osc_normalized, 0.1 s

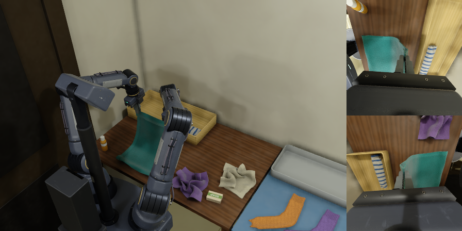R 484 -7 218, 13 0 -99, -99 0 -13, 4. L 485 229 217, 12 0 -99, 99 0 12, 4. Base. Camera -607 -828 1376, 62 47 -63, 57 -82 -5

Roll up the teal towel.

[0.076, -0.001, -0.072, 0.001, -0.012, 0.001, 1.00, 0.073, 0.001, -0.073, 0.000, -0.012, -0.001, 1.00, 0.000, 0.000, 0.000]
